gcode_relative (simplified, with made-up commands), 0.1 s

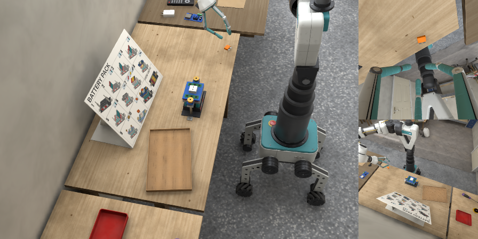R 374 -158 920, -59 31 -74, -79 -42 45, 42, tips 0 -27 199, 24 14 199, -24 14 199. Base. Camera 269 1323 2176, 15 -60 -79, -98 -17 -6

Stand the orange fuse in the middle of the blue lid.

G91 G1 X-1.4 Y-4.4 Z-15.1 A1.3 B0.1 C1.0 S42.0
